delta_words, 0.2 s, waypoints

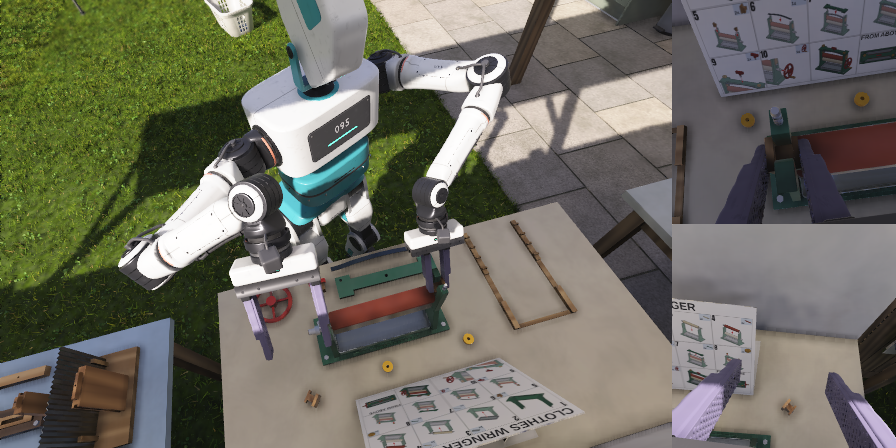R -117 564 129, 12 79 -60, -98 0 -20, 89. L 187 805 323, 13 87 -48, -97 0 -25, 30. Base. Camera 1017, -8 84 54, 100 9 0

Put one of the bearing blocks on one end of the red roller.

R right 0 L left 1 down 1 near 1 tipaway 0 open 16 B500500500
